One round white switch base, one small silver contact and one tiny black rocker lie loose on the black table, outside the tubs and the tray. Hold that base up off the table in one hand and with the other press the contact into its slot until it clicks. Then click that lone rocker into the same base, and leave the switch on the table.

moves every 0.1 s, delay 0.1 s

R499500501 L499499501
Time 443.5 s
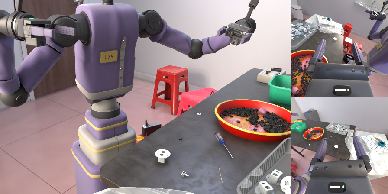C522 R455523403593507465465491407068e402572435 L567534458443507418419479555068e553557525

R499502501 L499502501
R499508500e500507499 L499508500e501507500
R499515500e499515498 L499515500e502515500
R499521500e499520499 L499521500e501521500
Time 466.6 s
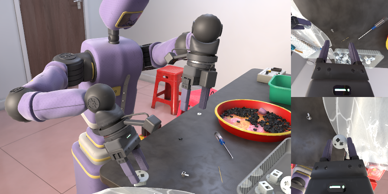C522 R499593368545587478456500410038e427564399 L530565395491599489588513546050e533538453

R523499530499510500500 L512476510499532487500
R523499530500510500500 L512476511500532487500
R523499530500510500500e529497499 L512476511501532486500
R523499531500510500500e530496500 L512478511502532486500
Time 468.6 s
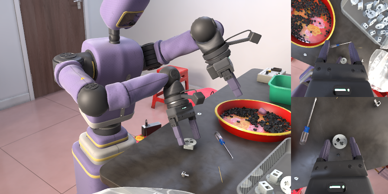C522 R532597408530585456419499441050e467564405 L563562413554583485474499404050e552534474

hold
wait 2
L498499501
R498499500 L497499500
hold
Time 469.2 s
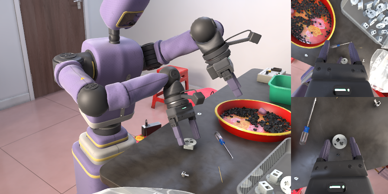C522 R532597408530585457419499441050e467564405 L563562413554583485473500404050e552534474

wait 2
R499498500
R499496500
R498493501
R498489501
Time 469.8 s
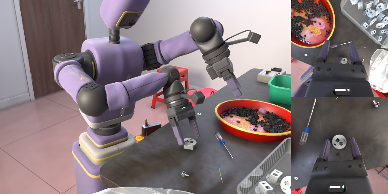C522 R532597407530585457419499441050e467564405 L562562413554583485473500404050e552534473

R498487498500499500500
R496487494500496500474
R491493482501490501500
R486498469502484501500 L498500501
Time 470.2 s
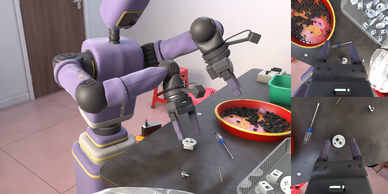C522 R531592406532585458421499439050e466561404 L563562413554583485473500404050e552534473

R482502460502479501500 L495502500
R480504457501477501500 L491505500
R482504460501479500500 L482514499
R485504467500482499500 L473523498
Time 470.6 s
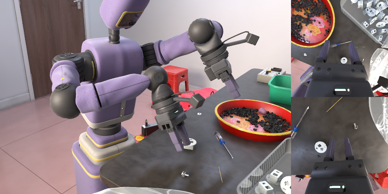C522 R524593390540587471442499418024e450563399 L561563413554583485473500404050e552534473

R490502478500487499500 L466530497
R494500490500493500500 L462533496
R497500497 L461535496
L461535496
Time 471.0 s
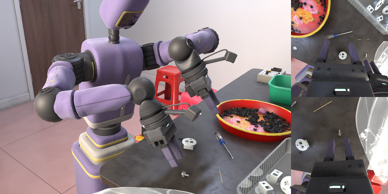C522 R520594379546586480460501408024e443564398 L547576411555582485473500404050e549538467

L464531496500500501500e484514478
L470526497e485511482
L480517499
R500499502 L489508500
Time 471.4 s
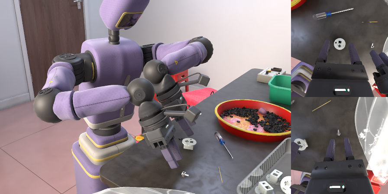C522 R519594379546586480460500408024e443564398 L532590409554583485473500404050e543544458

L496503501
hold
hold
hold
hold
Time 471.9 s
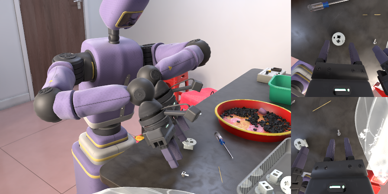C522 R520594379546586480460500408024e443564398 L529592409554583485473500404050e541545456

hold
R501499502 L502499502
hold
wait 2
R501503501 L502502501
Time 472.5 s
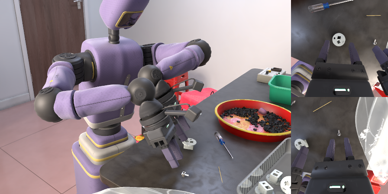C522 R520594379546587480460500408024e444564398 L529592409554583485473500404050e542545456

R504507500 L504504501
R506511499499499500500 L505508501
R506513498 L506512502
R504512499500500500500 L504512502
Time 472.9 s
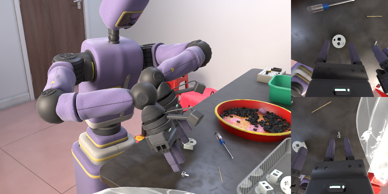C522 R522597378546586480460500408024e445565398 L531594408554583485473500404050e542546457

R502508501 L501510501
R500504502 L500507501
R499502502 L500504502
hold
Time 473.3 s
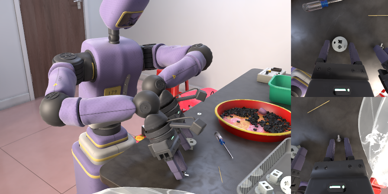C522 R523601378546586480460500408024e446567399 L532599408554583485473500404050e543549457

L499500501
R499501501500500501485 L499499501500500500486
L500499501
R499501501500500500500
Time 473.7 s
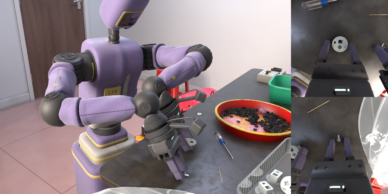C522 R523601378546586480460500408024e446567399 L532600409554583485473500404049e543549456

L500500501500500500495
R499501500500500500497
hold
hold
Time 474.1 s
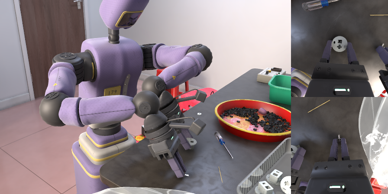C522 R523601378546586480460500408009e446568399 L532600409554583485473500404038e543549457

hold
R499497502 L499497501500501501500
R499491503502501500500 L498493502501504501500
R499479506506504499500 L497484504502512502500
R498469509510507498500 L495477505503520504500
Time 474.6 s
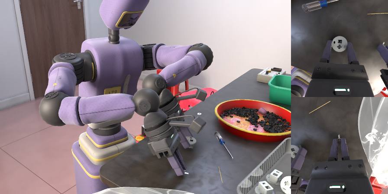C522 R523599378546587482459503409009e446567399 L531598409552584483468501405038e544548457

R498467513516510498500 L494478505503526505500
R497471516522513498500 L494482506503529504500
R497477518525516498500 L494483506503532503500
R497482518526517499500 L493483506502534503500
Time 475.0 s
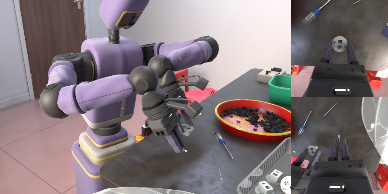C522 R522586384548588498445528421009e447562398 L529589411537588469433502426038e549544464

R497483518527517501500 L492483506500535502500e513497521
R497482519529517503500 L492483506498535500500
R496482520530517505500 L492482506496534499500
R496482520529517507500 L492482506495534498500
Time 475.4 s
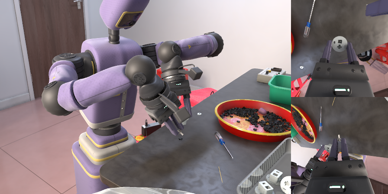C522 R521578391548585522427553457009e448560398 L526581413515588454405501470038e556542474

R496482519528516508500 L493483506494533497500
R496482518527515510500 L493483506492531497500
R495482518527514512500 L493484506491529497500
R495481519528514513500 L493485506491526496500
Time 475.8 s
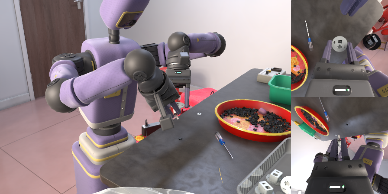C522 R519570399546576546414552499009e450558399 L523574415493582443402504518038e561544484

R495481519528513515500 L495490504493518497500
R495482518527511517500 L497495502497510498500
R497485517522509515500 L498498501499504499500
R498489517517507512500
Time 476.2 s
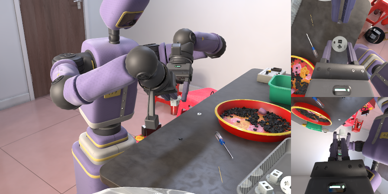C522 R518562407540563567409524532009e453557400 L521570417482577439409510540038e563546488

R500496516511504508500
R503503515505502504500
R504506514
R504506512
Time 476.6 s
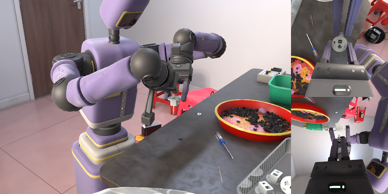C522 R519562413538557573409510540009e454558400 L521570417482577439409510540038e563546489

R502504508
R500502505
hold
hold
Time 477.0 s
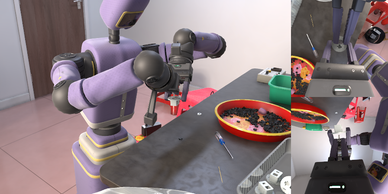C522 R520563416538557573409510540009e454560400 L521570417482577439409511540038e563546488

R499499501
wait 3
R498500501
L498499500
hold
hold
L499500501
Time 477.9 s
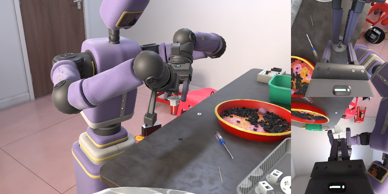C522 R520563416538557573409510540009e454560400 L521570416482577439409511540038e563546488

hold
R499501501 L499499501500500500490
R498503501 L499499501
R498504500
R499505500
R499504501
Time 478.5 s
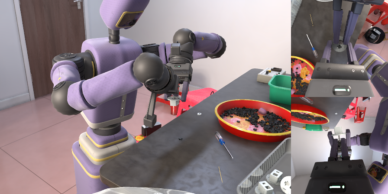C522 R520565416538557573409510540009e453561400 L521570416482577439409510540038e563546488

hold
hold
hold
R499500501
R499501501
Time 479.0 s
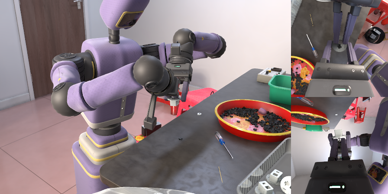C522 R520566416538557573409510540009e453561399 L521570416482577439409510540038e563546488

R499501501
hold
hold
R499500501500500499504
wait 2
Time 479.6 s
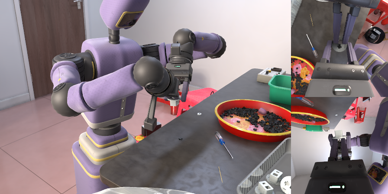C522 R520566415539557573409511540009e453562400 L521570416482577439409510540038e563546488

hold
hold
hold
R498498501
R496497500500499498522
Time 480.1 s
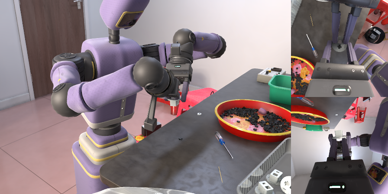C522 R520566415539557573409511540013e453562399 L521570416482577439409510540038e563546488

R495497497497495489500
R494499494494490480500
R493500492492488474500
R493502491491487471500
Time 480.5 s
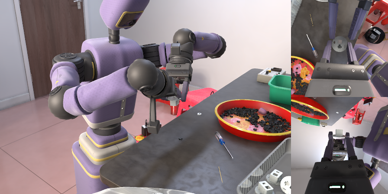C522 R518566413543553574410532529035e451563399 L521570416482577439409510540038e563546488

R494502492490487470500
R496502494489488469500
R498503498488489469500
R500503500487489469500
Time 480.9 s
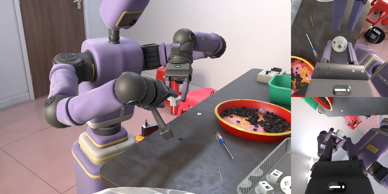C522 R516567410550544575427568508035e448569399 L521570416482577439409510540038e563546488

R501502501486490469500
R502502502486491470500
R502502502486492470500
R502502503485493470500
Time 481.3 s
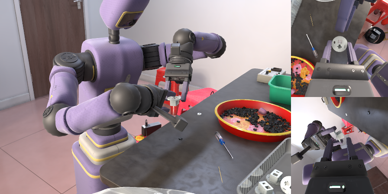C522 R517568409558534574471594479035e446576400 L521570416482577439409510540038e563546488

R502502504486494473500
R503502505489496478500
R506503509494498488500
R508502511498499496500
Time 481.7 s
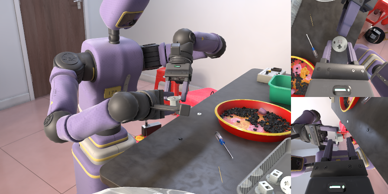C522 R519569411563526573508592461035e446582402 L521570416482577439409510540038e563546488

R506501509
R503501506500500500466
R501500504
hold
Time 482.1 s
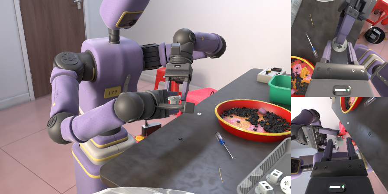C522 R522570414563525573510591460032e447583403 L521570416482577439409510540038e563546488

hold
hold
hold
hold
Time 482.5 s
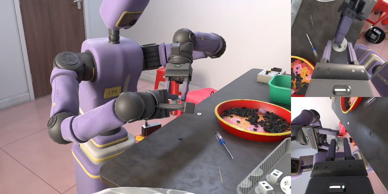C522 R522570414563525573509591460020e447583403 L521570417483577439409511540038e563546488

hold
hold
hold
R499499501500500499515
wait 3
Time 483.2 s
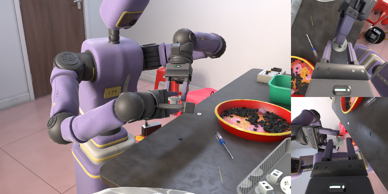C522 R522570414563525573510591461034e447583403 L521570416482577439409511540038e563546488

R498499501
R497499499
R494498495
R489496490
R481494484 L498500500500500500507
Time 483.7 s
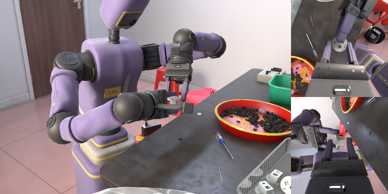C522 R520570413563525573510591460034e446583403 L521570416482577439409510540038e563546488

R472491478 L497502499
R465489476 L492508493502501501500e497500489
R462488476 L484516484503502502500
R460488474 L479523476504502502500
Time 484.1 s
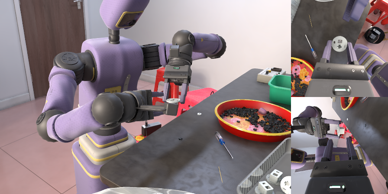C522 R509566404563525573510591460034e440580401 L519572415481578440409509540038e562546486

R458487473 L476527473505502502500
R459487475 L477531475504502503506
R464488478e493479496 L479535478503502503500
R473491484e495480497 L484536483503502502500
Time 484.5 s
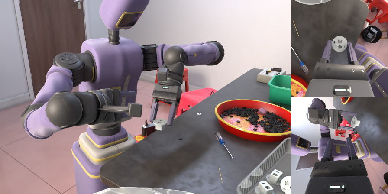C522 R491561391564525573510591461034e433574399 L510584403477581447410503544038e557550472

R484494492e499486498 L490532490
R493497498e502492498 L496524496
L499514500500500500500
L500507502
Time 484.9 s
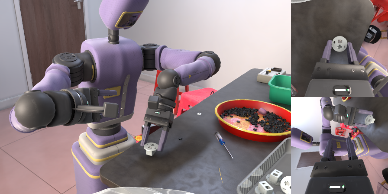C522 R483559386563525573510591461034e430568399 L505598398474582449411500545038e553557465

hold
L500501502500500500514
hold
hold
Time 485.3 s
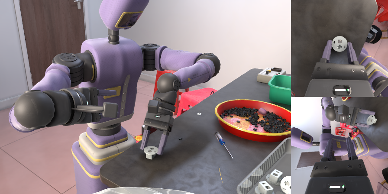C522 R483559386563525573510591460034e430568399 L505599398474583450411500546038e553558465

L500500501
hold
hold
hold
hold
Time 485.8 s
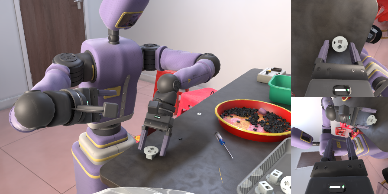C522 R483559386563525573510591461034e430568399 L505600398475583450411500546052e553558465

hold
hold
L500499502
hold
L501499502
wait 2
L500498502
L500496502
L500491502
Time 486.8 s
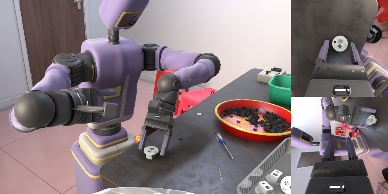C522 R483559386563525573510591461034e430568399 L505599398474583450411500546052e553558465

L501486502500499500500
L505486506501495500500
L510488512502489500472
L518493519504481500500
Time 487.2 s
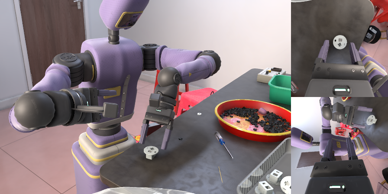C522 R483559386563525573510591461034e430568399 L506595399476583450410500543052e553555466

L525498526505474500500
L528500530504470499500e510492518
L529501530503469499500e508491517
L528501529502470499500
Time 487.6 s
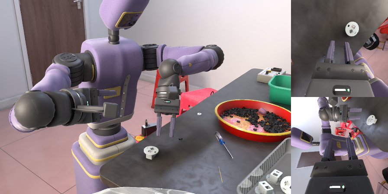C522 R483559386563525573510591461034e430568399 L516593409495586449400499508024e558552473

L526501526501473499500
L517501518500482499500
L508500510500491500500
hold
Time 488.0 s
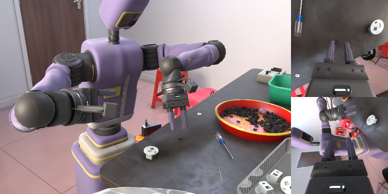C522 R483559386563525573510591461034e430568399 L526594419514586452404499471024e560550479

hold
hold
hold
L501503500
L502507498500500499500
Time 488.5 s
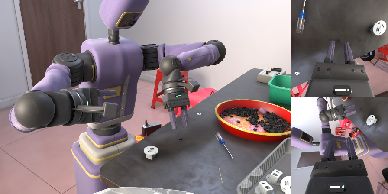C522 R483559386563525573510591461034e430568399 L527594419515587452405499468024e561550480

L503511497
L503514498
L501512499
L500507500
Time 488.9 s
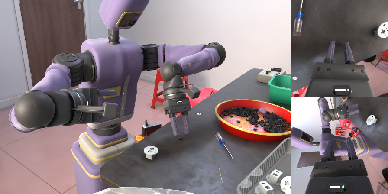C522 R483559386563525573510591461034e430568399 L528598418516587453405500468024e561552479

L500504501
L500502502
L500501502
hold
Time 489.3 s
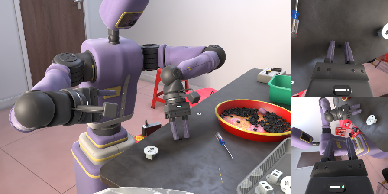C522 R483559386563525573510591460034e430568399 L528601418516586452405500468024e561554479

hold
L500499501500500500485
hold
hold
hold
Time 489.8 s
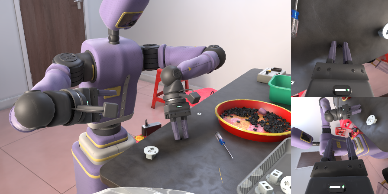C522 R483559386563525573510591461034e430568399 L528601418516587453405500468010e561554478

L500499502500500500497
hold
L500500501
hold
hold
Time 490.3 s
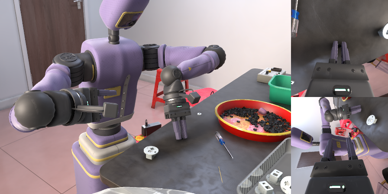C522 R483559386563525573510591461034e430568399 L528601418516587453405500468009e561554479

L499497501500499500500
L498493500500498501500
L496484497500496501500
L493476494501492500500
L487477489502485500500
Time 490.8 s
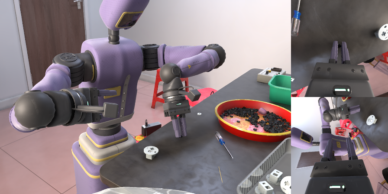C522 R483559386563525573510591461034e430568399 L527598417517587453406500465009e560552477

L480483483501477501500
L475492477500471501500
L472498475500469500500
L472504476499470499500
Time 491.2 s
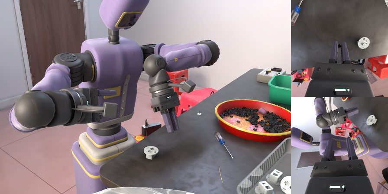C522 R483559386563525573510591460034e430568399 L519591409530588463422500437009e548547462

L475508478498474498500
L482509485498483498500
L489509492499491499500
R500499503 L495506497499497500500
